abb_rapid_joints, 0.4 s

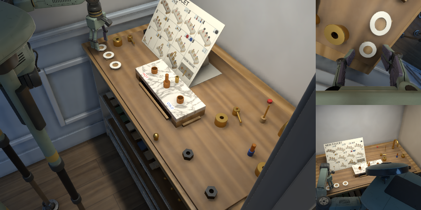R joints -55 103 86 108 76 90 43, 698 -3 59, 0 0 -100, -99 12 0, 72. Torso joints 616. Base. Camera -246 -724 838, 62 27 -73, 40 -92 0
MoveAbsJ [-54.7,103.3,86.2,107.7,76.1,89.8,43.3], vmax, fine, tool0;
g_MoveTo 71.9;
Set_torso [615.7];
Set_base [0.0,0.0,0.0];

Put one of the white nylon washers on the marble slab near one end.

MoveAbsJ [-54.7,102.2,87.8,108.0,77.7,88.6,43.4], vmax, fine, tool0;
